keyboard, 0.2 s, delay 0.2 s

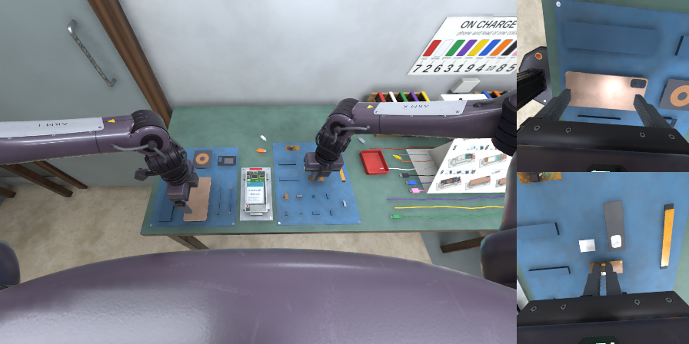R 205 639 346, 0 100 0, 100 0 0, 8. L -217 602 262, 0 100 0, -1 0 100, 104. Base. Head 0 60. Camera 661, 0 87 49, 100 0 0

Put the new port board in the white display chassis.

R> r5 s1 x8
